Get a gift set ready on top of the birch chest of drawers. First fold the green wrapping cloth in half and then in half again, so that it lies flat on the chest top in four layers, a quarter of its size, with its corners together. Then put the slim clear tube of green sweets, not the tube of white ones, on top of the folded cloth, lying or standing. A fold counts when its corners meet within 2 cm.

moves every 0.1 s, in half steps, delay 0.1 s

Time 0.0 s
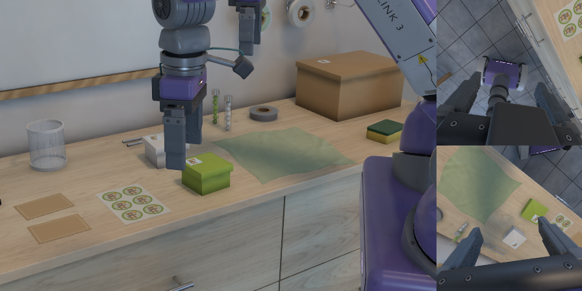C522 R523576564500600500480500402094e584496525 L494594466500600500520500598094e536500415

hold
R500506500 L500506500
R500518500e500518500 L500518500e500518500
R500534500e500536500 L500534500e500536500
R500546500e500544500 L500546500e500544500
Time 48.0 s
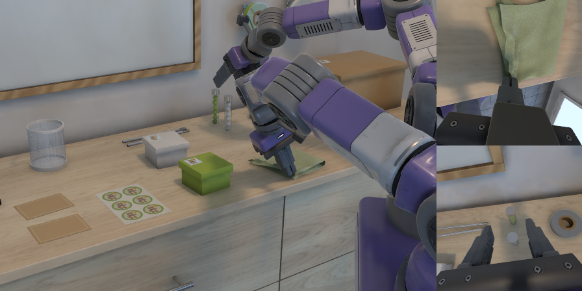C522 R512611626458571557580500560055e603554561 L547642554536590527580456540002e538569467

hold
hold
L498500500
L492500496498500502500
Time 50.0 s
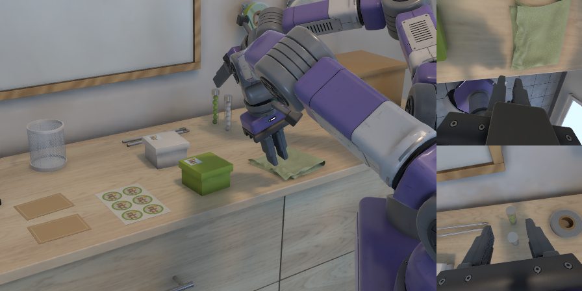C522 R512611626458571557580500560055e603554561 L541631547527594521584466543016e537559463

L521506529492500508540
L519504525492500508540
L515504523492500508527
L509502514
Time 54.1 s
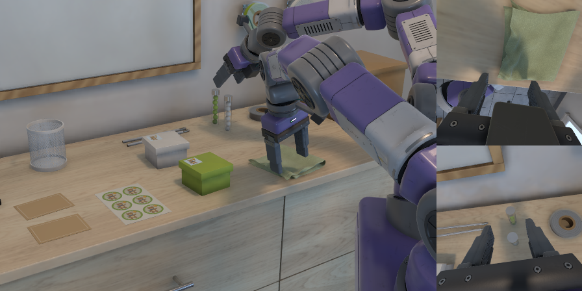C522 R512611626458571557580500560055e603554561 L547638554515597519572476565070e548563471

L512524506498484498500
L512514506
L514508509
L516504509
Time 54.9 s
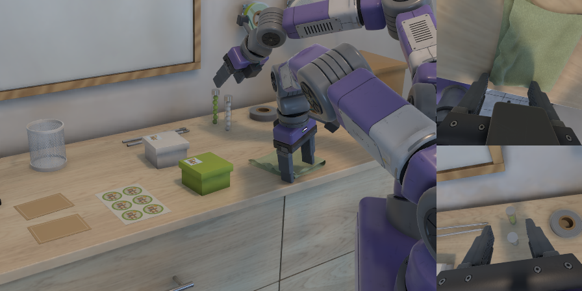C522 R512611626458571557580500560055e603554561 L553643557515597519565476572070e552567474

L506500504
hold
hold
hold
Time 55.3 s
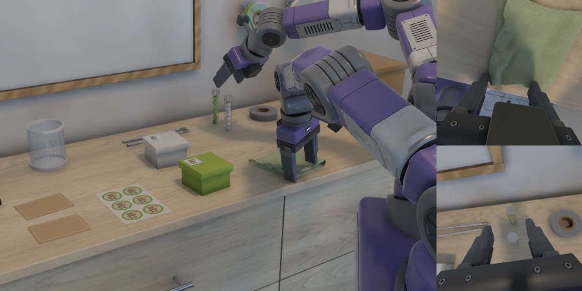C522 R512611626458571557580500560055e603554561 L554643558515597519565476572070e553567475

L492494490
L485486481
L481476477
L481466475
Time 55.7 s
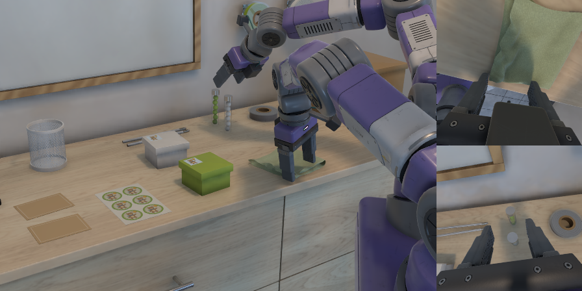C522 R512611626458571557580500560055e603554561 L551640555515597520565476572070e550562472

L479448465
L476434453502500500500
L474424441508500498500e457414428
L474422431514500497500
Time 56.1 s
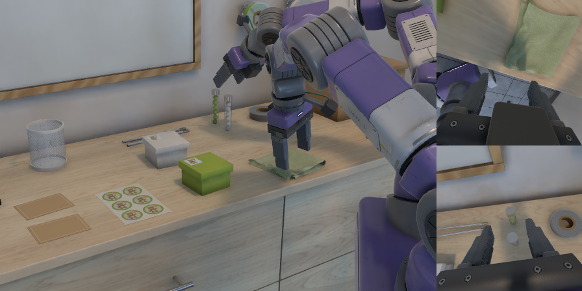C522 R512611626458571557580500560055e603554561 L547627545515596523564473572070e543547461

L476426431516500497500
L480436439514502499500
L488454456508502498500
L491470472504500498500
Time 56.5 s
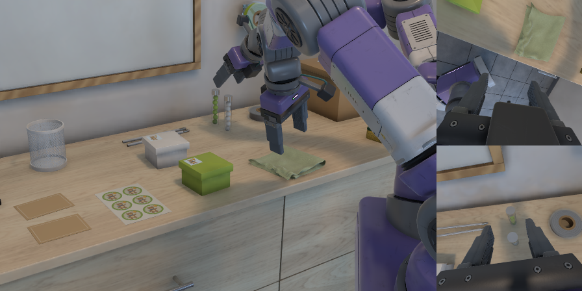C522 R512611626458571557580500560055e603554561 L542613532516593533564465568070e537532443

L495486486
hold
L500500500500500500500
hold
hold
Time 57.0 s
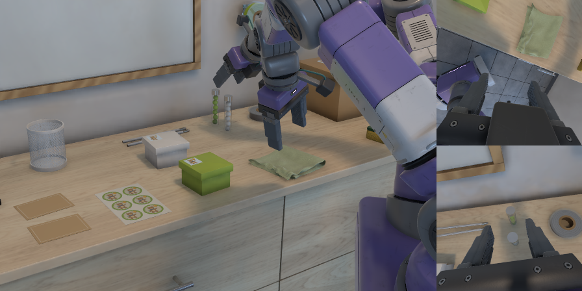C522 R512611626458571557580500560055e603554561 L542611530517593534564464568070e537530440

R496514512
R489528524500500502497
R485538531
R481540533
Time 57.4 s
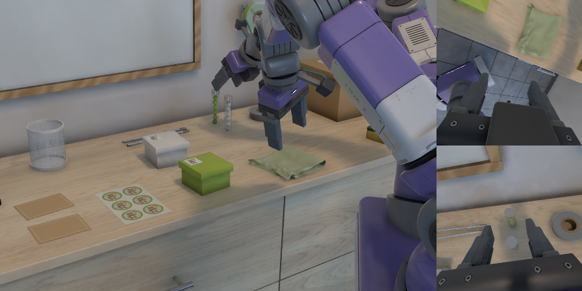C522 R510616630457571556580500560055e600559563 L542611530517593534564464568070e537530440

R481538529500502500500
R481534527500502500497
R483528523
R485524519502500500497
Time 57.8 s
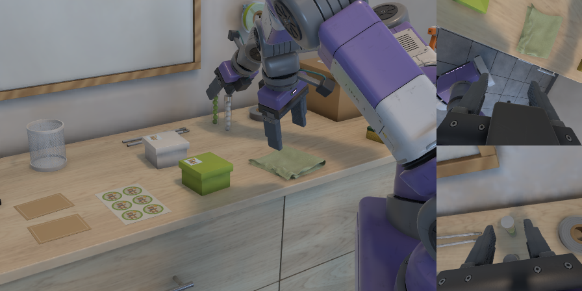C522 R506624637458571557580500559049e593567565 L542611530517593534564464568070e537530440

R492514512
R496504504500500500497
hold
R500498498500500502497
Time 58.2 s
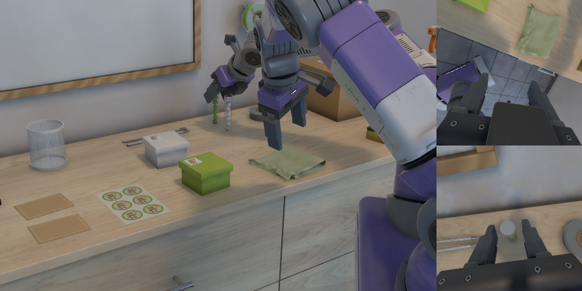C522 R505626638458571557580500559043e591569565 L542611530517593534564464568070e537530440

hold
R502500500500500500497
R502500502e502508502
R500500502500500500497
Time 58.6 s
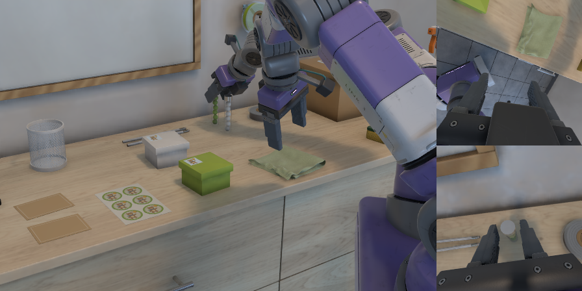C522 R505626638457570557580500560037e592569565 L542611530517593534564464568070e537530440

hold
R500498500500500500497
hold
R500500500500500500497
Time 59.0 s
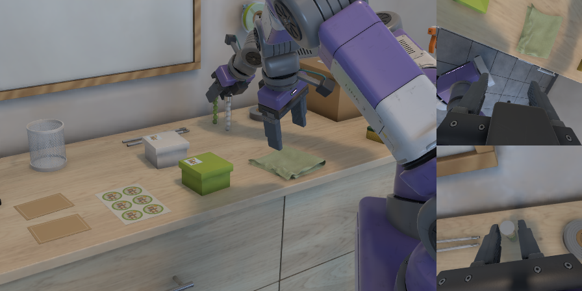C522 R505626638457570557580501559031e592570565 L542611530517593534564464568070e537530440

hold
R500500500500500500497
hold
R500500500500500500497
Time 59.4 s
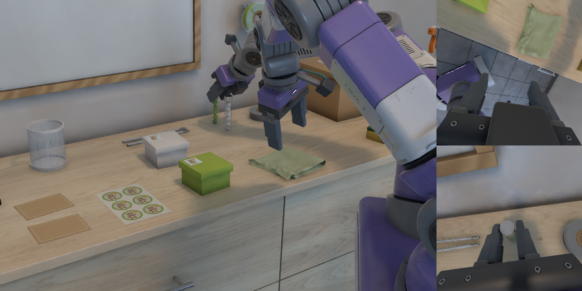C522 R505626638457570557580501559025e592570565 L542611530517593534564464568070e537530440

hold
R500500500500500500497
hold
R500500500500500500497
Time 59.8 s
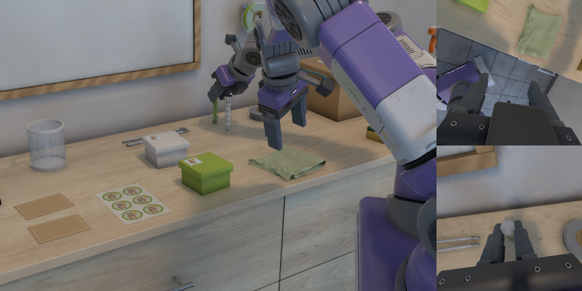C522 R505626638457570557580501559020e592570565 L542611530517593534564464568070e537530440

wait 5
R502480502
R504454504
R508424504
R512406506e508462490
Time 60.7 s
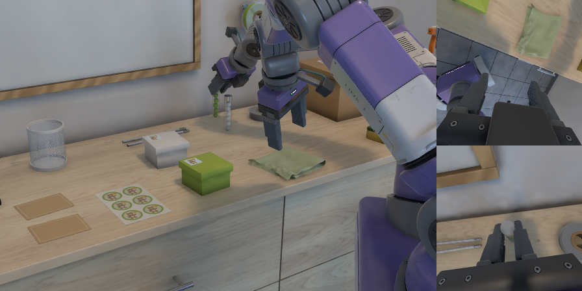C522 R506617639457570557580501559020e593565564 L542611530517593534564464568070e537530440

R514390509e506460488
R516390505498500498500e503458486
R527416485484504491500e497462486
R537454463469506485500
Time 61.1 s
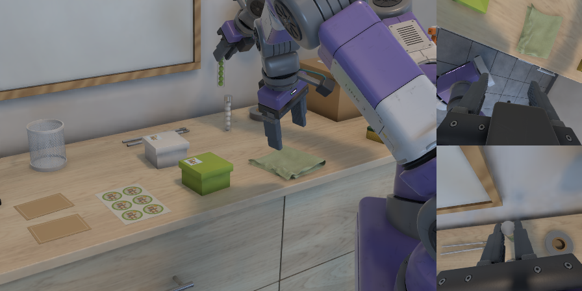C522 R510595639460574554581501558017e593556561 L542611530517593534564464568070e537530440

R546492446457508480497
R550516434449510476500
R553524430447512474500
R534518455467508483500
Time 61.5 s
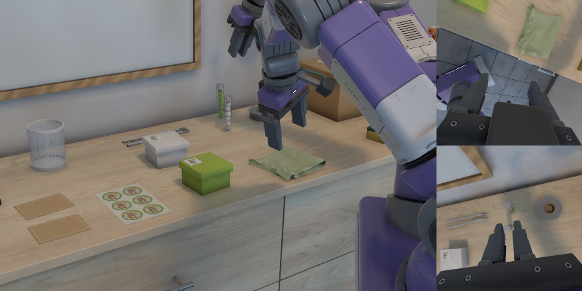C522 R521595625477594526586507551014e589554560 L542611530517593534564464568070e537530441

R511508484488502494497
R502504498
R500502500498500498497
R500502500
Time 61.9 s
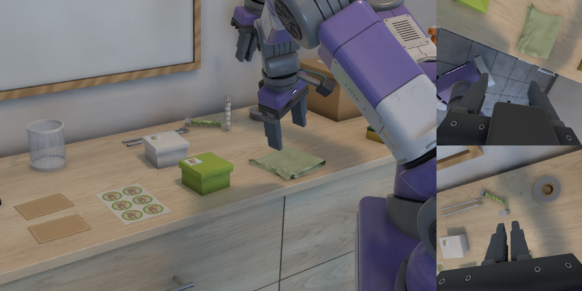C522 R523596623480596521586507550007e587554560 L542611530517593534564464568070e537530441

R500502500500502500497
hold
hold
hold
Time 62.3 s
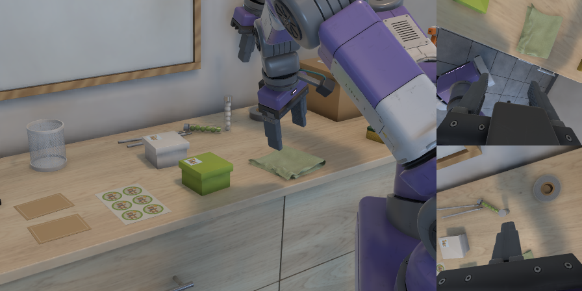C522 R523596623480596521587507549000e587554560 L542611530517593534564464568070e537530441

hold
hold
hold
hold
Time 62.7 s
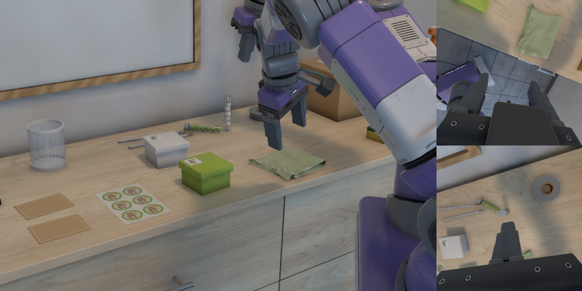C522 R523596623480596521587507549000e587554560 L542611530517593534564464568070e537530441

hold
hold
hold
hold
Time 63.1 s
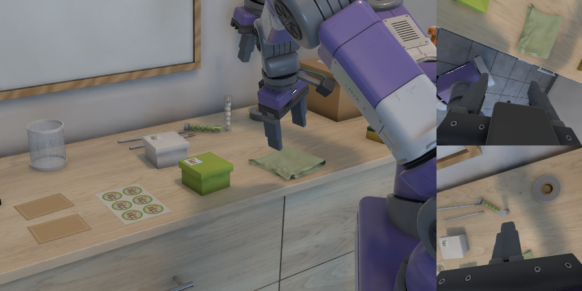C522 R523596623480596521587507549000e587554560 L542611530517593534564464568070e537530441

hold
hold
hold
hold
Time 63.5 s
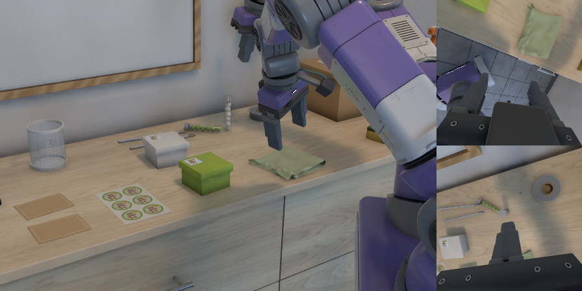C522 R523596623480596521587507549000e587554560 L542611530517593534564464568070e537530441

R500500500500500500538
hold
hold
hold
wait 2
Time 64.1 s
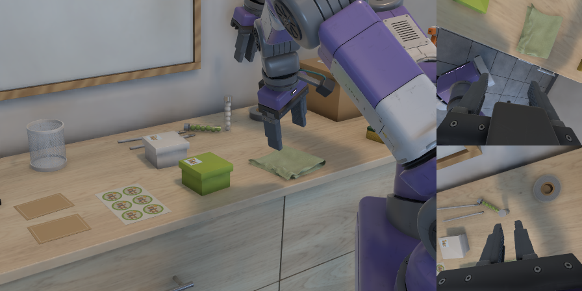C522 R523596623480596521587507549035e587554560 L542611530517593534564464568070e537530441

hold
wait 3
R500510488498510498500
R501522474494522498496
R503536460490536496500
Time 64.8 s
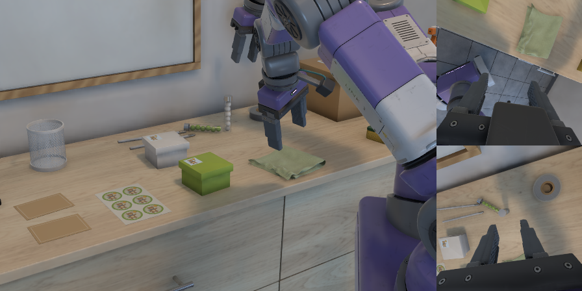C522 R522598622482596521589507545038e589553560 L542611530517593534564464568070e537530441

R504546448488548496493
R502552438486554495500
R502556434486556493496
R504556432484558493500e498502502
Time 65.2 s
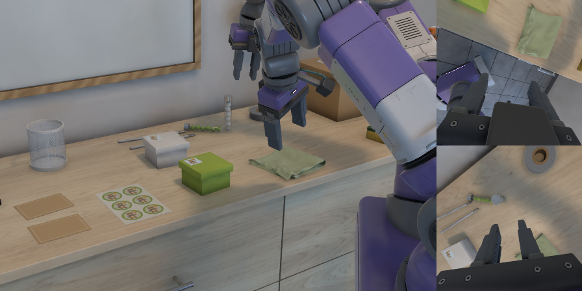C522 R523608610492598517599506510027e591551559 L542611530517593534564464568070e537530441

R502556432484560493497e496510504
R502558432484560493500
R501558430484560493497
R501556430486560493500
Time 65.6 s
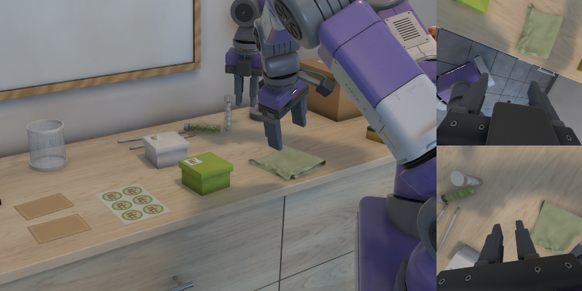C522 R524621595503600507594500465021e589553560 L542611530517593534564464568070e537530441

R500554432486558493497
R500550436486554493500
R500546442486548495500
R500536456490536496500e500516506
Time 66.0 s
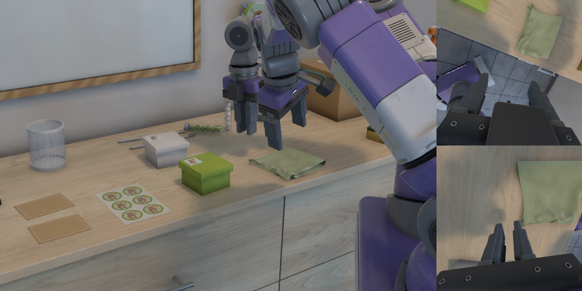C522 R524632580508600494571490431018e588554560 L542611530517593534564464568070e537530441

R501522472494526498500
R500510488
R500504496498504500500
hold
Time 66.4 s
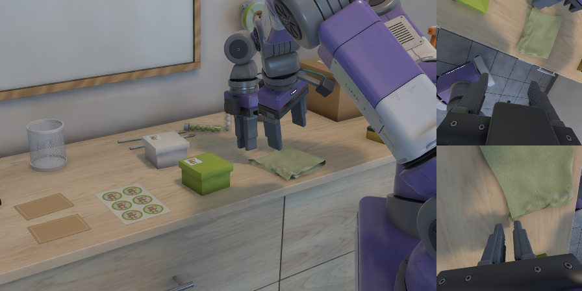C522 R524637575508599489559487421018e588556561 L542611530517593534564464568070e537530441

hold
R500514502500498500500
R500528502
R500532502
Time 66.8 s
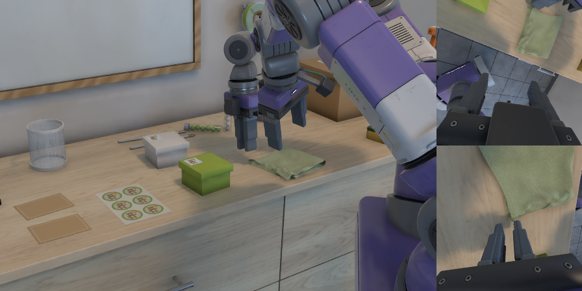C522 R524639575508599489559486421018e587558561 L542611530517593534564464568070e537530441

R500526500
R502520500
R500514500
R500508500
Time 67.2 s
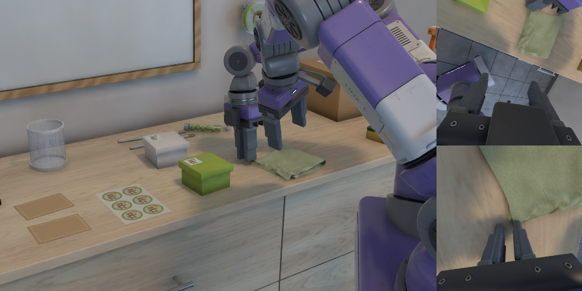C522 R524644575508599489559486421018e587560562 L542611530517593534564464568070e537530441

R500504500500500500494
R502500498
R504500496500500500490
R504500496
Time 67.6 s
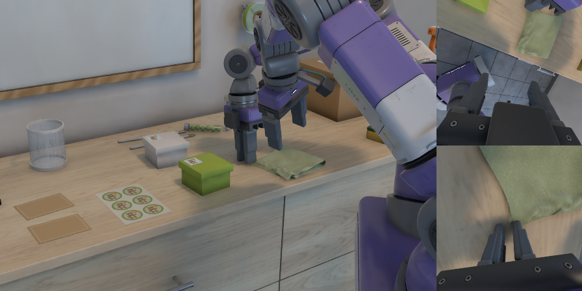C522 R525645575508599489559486421018e587560562 L542611530517593534564464568070e537530441

R504500494500500500482
R504500494
R504500494
hold
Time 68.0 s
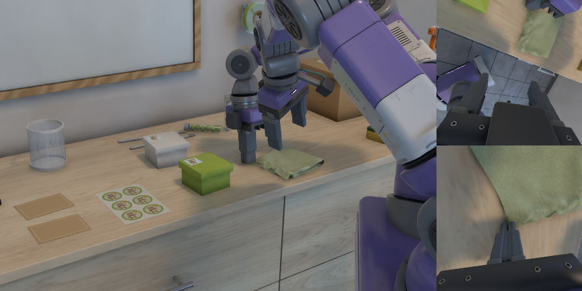C522 R526645574508599489559486421001e588559562 L542611530517593534564464568070e537530441

hold
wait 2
R500496498
R502492496
R504492494
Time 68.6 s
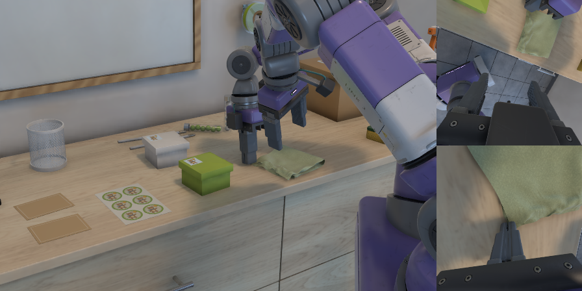C522 R526644573508599489560486421001e588558562 L542611530517593534564464568070e537530441

R504494494500500500512
hold
hold
hold
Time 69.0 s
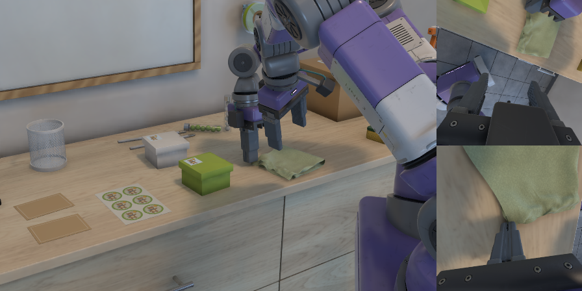C522 R526643572508599489560486421001e589557561 L542611530517593534564464568070e537530441

hold
hold
R500498500
R500488500
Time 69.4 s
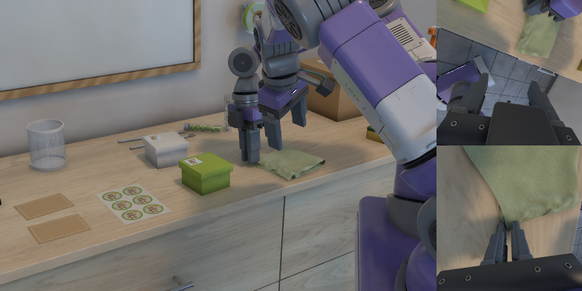C522 R526643572508599489560486421013e589557561 L542611530517593534564464568070e537530441

R500474502500500500505e504492498
R498466504e502490496
R494462510500500500508e498486494
R492462512e494490496
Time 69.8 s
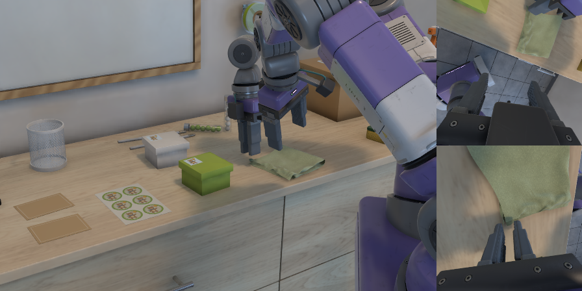C522 R526637573508599489559486421026e589555560 L542611530517593534564464568070e537530441

R490466512
R494482506
R498494502
hold
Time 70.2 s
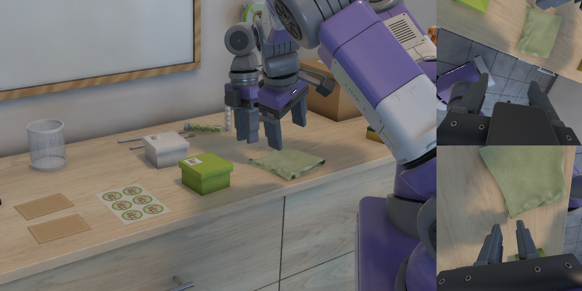C522 R524632575508599489560486421026e589554560 L542611530517593534564464568070e537530441

hold
R489494516504508502500
R477488533508516506503
R464480553514526510500
R453476568518534513504
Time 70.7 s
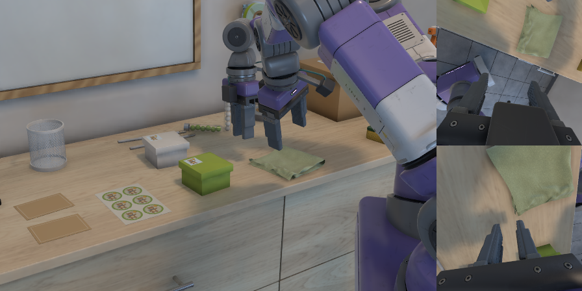C522 R520629582503600494550493414026e586554560 L542611530517593534564464568070e537530441

R445476582521540515500
R445484592523546517500
R446496598523548519500
R448508598523546519500e456540502
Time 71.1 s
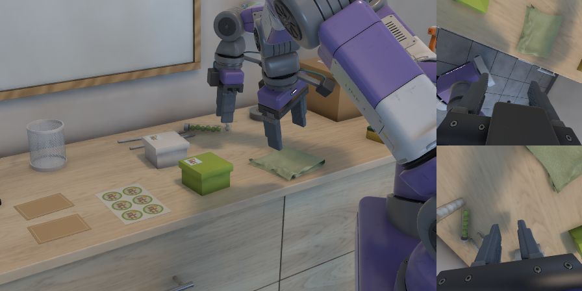C522 R508626601491599511519512403030e578557559 L542611530517593534564464568070e537530441

R457518592521540517500
R465522579520536513500
R474516559516526511500
R481510539510518508500
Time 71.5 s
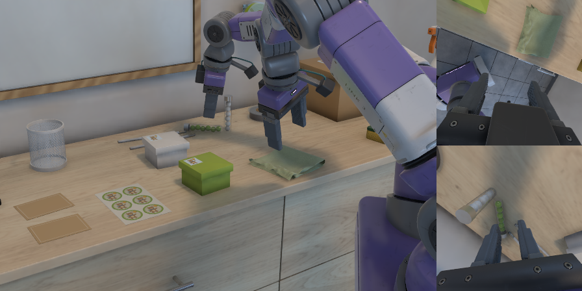C522 R500630618487595527492526404030e569566558 L542611530517593534564464568070e537530441

R491506522506510504500
hold
hold
hold
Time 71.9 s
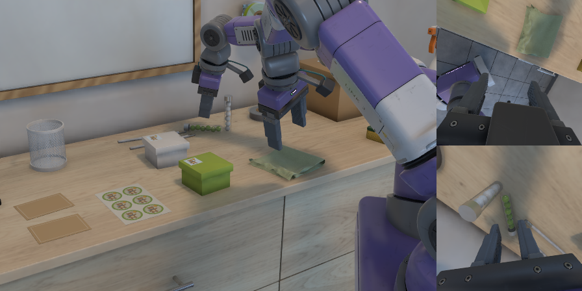C522 R499630620486594530487528405030e566567558 L542611530517593534564464568070e537530441

R498518506
R496534512
R494544512
R496540512
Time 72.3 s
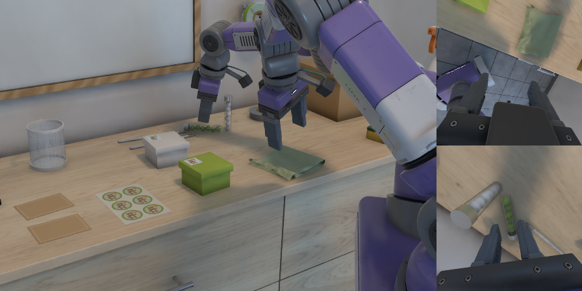C522 R498636622486595530487528405030e564572557 L542611530517593534564464568070e537530441

R496534510
R496526508
R496518506
R498512506
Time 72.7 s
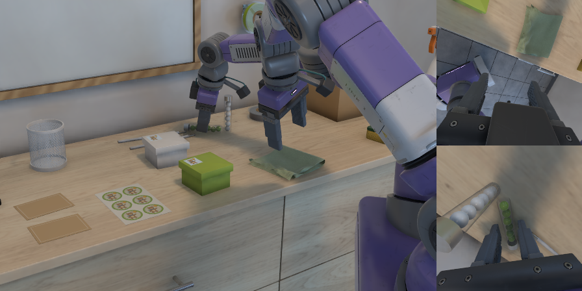C522 R497642624486594530487528405030e560578556 L542611530517593534564464568070e537530441

R500508502
hold
hold
R500500500500500500497
hold
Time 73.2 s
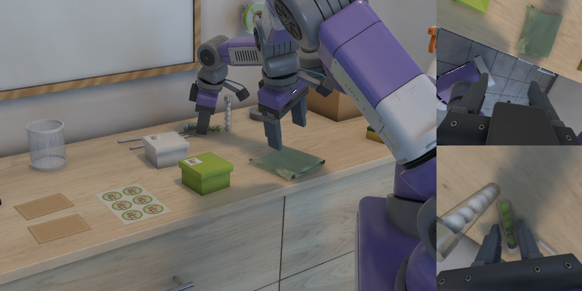C522 R497643624486594530487528405030e560579556 L542611530517593534564464568070e537530441

R500500502
R500502502500500500497
hold
R498500500500500500497
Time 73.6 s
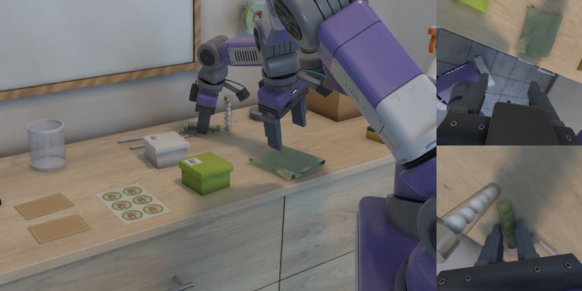C522 R497643624486594530487528405024e560579556 L542611530517593534564464568070e537530441

hold
R500500498500500500497
hold
R502500500500500500497
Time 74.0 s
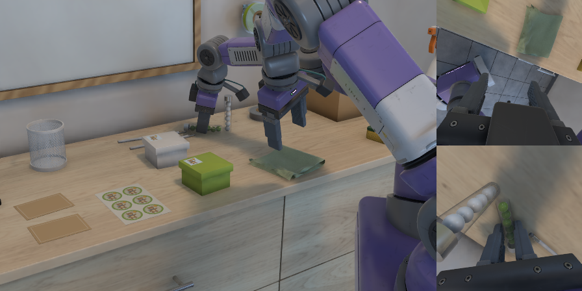C522 R497643624486594530487528405020e560579556 L542611530517593534564464568070e537530441

R500500502
hold
R498502500
hold
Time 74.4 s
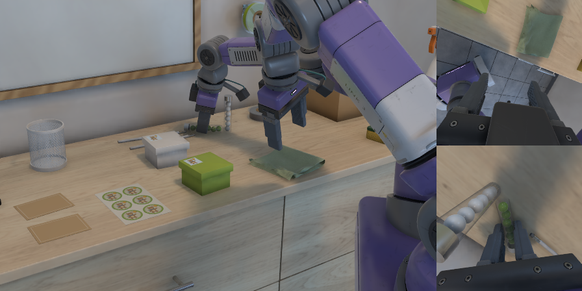C522 R497643624486594530487528405020e559579556 L542611530517593534564464568070e537530441

R500504500
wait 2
R500490496
R498478488
R497474478
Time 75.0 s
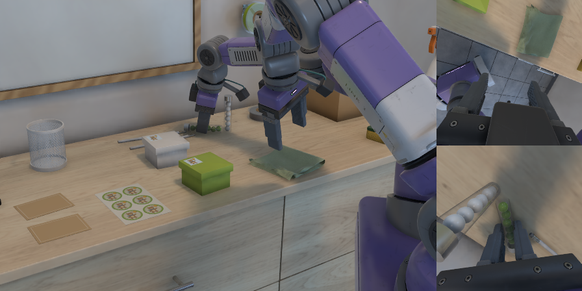C522 R497642624486594530487528405020e561577557 L542611530517593534564464568070e537530441

R495478466
R500482454e538456509
R506486446498500502500e546452510
R526490443494508502500e552450508
